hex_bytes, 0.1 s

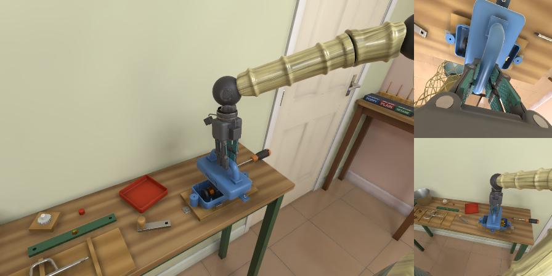R 99 485 638, 9 99 -13, 82 0 58, 21. Base. Camera 1514, 4 53 84, 100 -7 0

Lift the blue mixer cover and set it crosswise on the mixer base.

800800800800800800FFF800800800
